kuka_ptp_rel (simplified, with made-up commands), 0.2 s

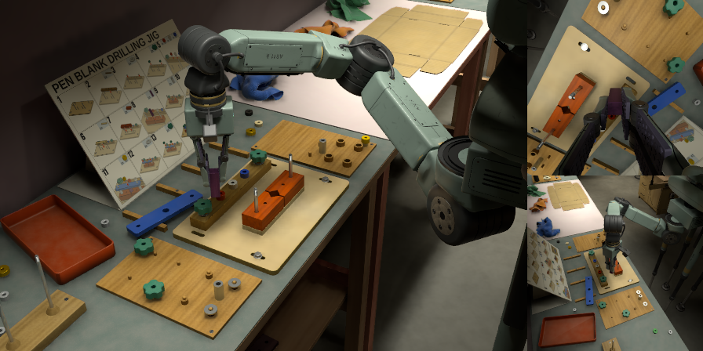R joints 38 109 -69 98 -67 106 -58, 672 124 1005, 1 1 -100, 81 59 1, 17. Torso joints 584. Base. Camera 58 920 1668, 44 -70 -56, -86 -52 -3

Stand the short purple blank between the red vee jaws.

PTP_REL {A1 8.06, A2 1.07, A3 3.10, A4 4.36, A5 3.17, A6 0.39, A7 -5.67}
GRIP(0.0)
SET_torso({t1 -0.9})
